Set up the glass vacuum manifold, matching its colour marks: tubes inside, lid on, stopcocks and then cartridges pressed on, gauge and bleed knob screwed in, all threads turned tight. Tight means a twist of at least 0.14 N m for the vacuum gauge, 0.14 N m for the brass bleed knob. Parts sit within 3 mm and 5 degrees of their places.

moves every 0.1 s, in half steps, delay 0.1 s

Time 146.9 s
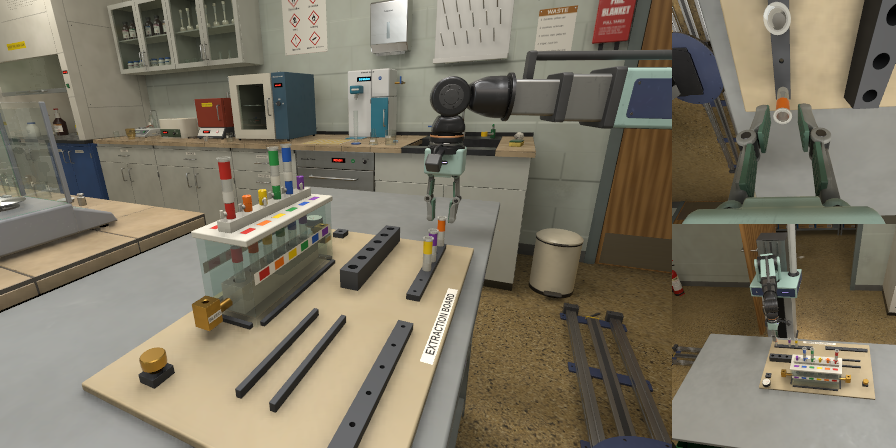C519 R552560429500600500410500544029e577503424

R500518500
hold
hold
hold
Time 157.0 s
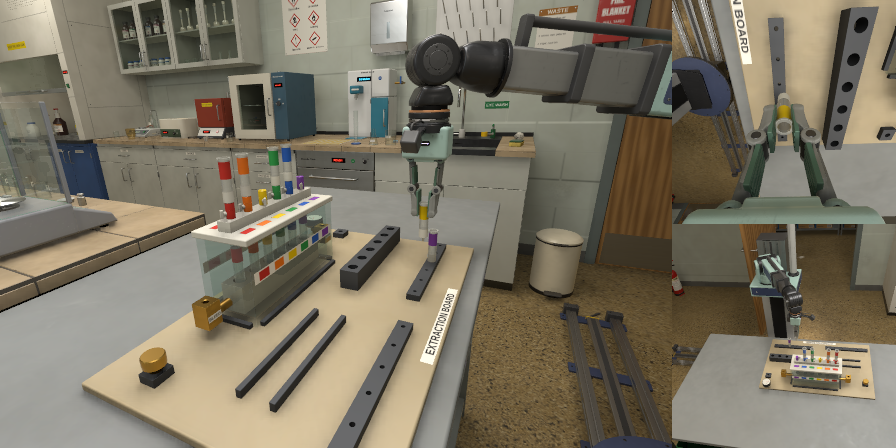C519 R535544400500600499410500544014e560490401

R365408484
R357418484
R353424483
R353426483
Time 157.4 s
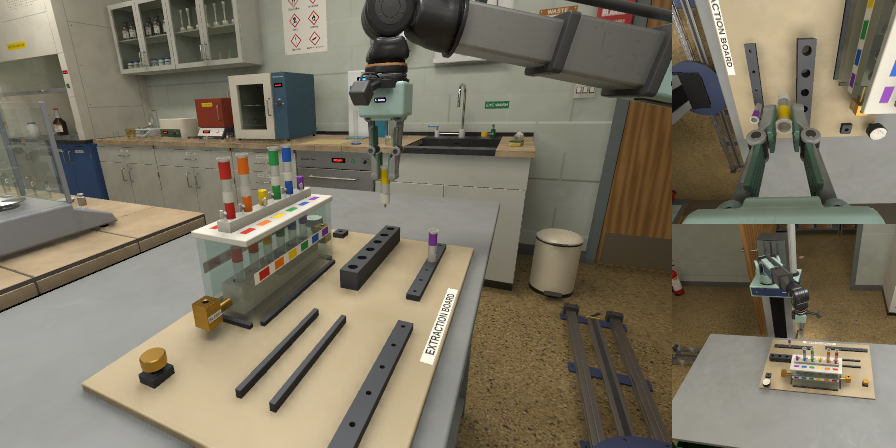C519 R516528398500600500410500544014e540476399

R350428481501502502500
R350432481
R353438483
R362452485
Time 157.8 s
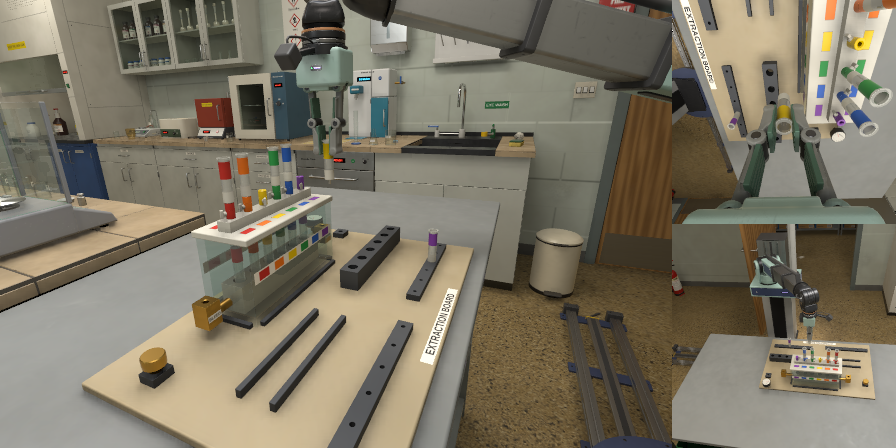C519 R493517395500600500410500544014e517466396

R380480486
R406508490
R438528493
R466534497
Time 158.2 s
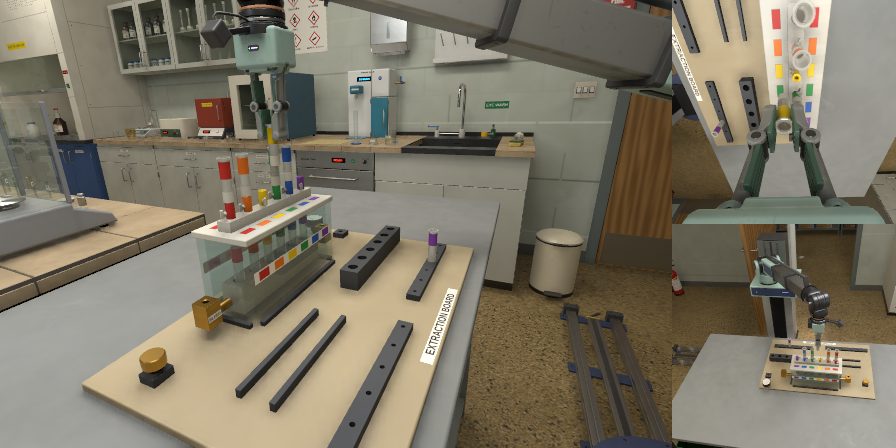C519 R473512393500600500411500545014e498461394

R485526498
hold
hold
hold
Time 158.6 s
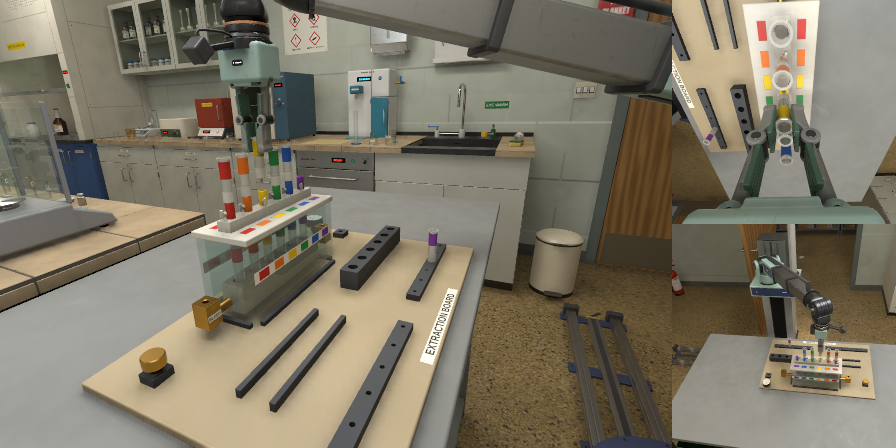C519 R469516392499600500411500545014e494465393

hold
R500504500
R500510500
R500514500
R500518500
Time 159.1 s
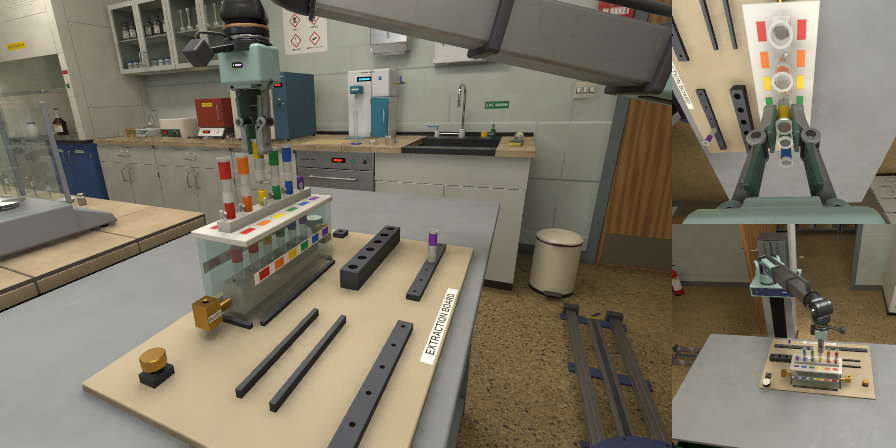C519 R469517392499600500411500545014e494465393

R500522500
R500524500
R500528500
R500534500
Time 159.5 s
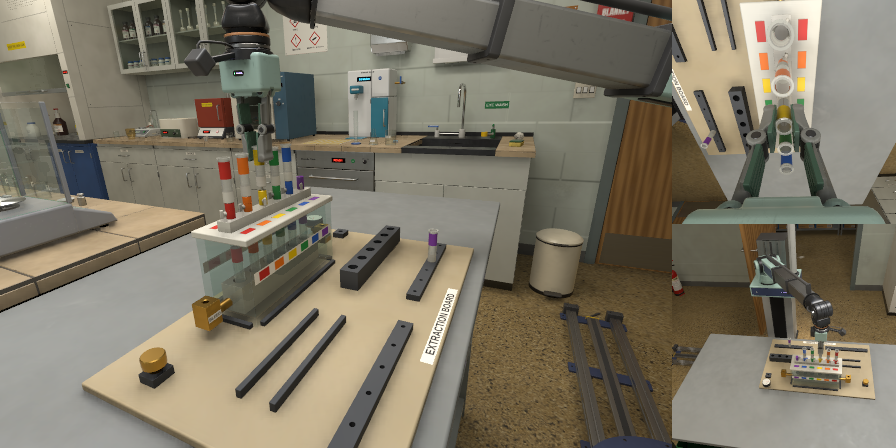C519 R469519392499600500411499545014e494468393

R500536500
R500534500
hold
hold
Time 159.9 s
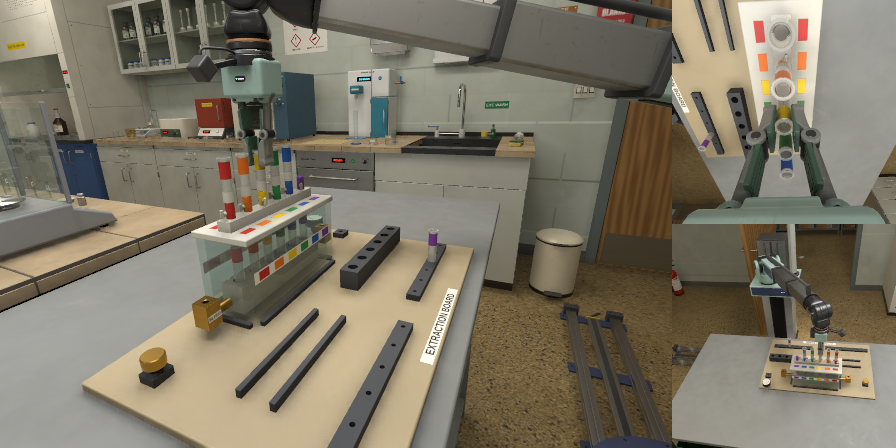C519 R469521392498600500411499545014e494469393

R498518501
R498508501
R500506500
R500502500
